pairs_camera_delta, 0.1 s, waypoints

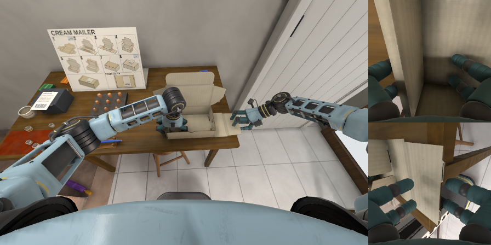R 246 11 681, -69 41 59, 72 34 61, 40, tips 19 -28 113, 19 29 113, -19 28 112, -19 -28 112. L -59 36 649, -12 50 86, 99 2 12, 60, tips 18 38 120, 19 -38 120, -19 -38 120, -19 37 119. Base. Head 0 58. Camera 581, 0 -53 -85

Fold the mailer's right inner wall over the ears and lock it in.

R: position x=-16 y=-1 z=+1 rotation rx=+0.0 ry=-0.1 rz=-0.2 thumb thumb_x=+0 thumb_y=+0 thumb_z=+0 index index_x=+0 index_y=+0 index_z=+0 middle middle_x=+0 middle_y=+0 middle_z=+0 ring ring_x=+0 ring_y=+0 ring_z=+0 | L: position x=-2 y=+6 z=+10 rotation rx=+0.1 ry=-0.6 rz=-0.1 grip=+1 thumb thumb_x=+0 thumb_y=+0 thumb_z=+0 index index_x=+0 index_y=+0 index_z=+0 middle middle_x=+0 middle_y=+1 middle_z=+0 ring ring_x=+0 ring_y=+2 ring_z=+2 | base forward=+0 left=+0 turn_left=+0.0 | head pan=-0.9 tilt=-1.0
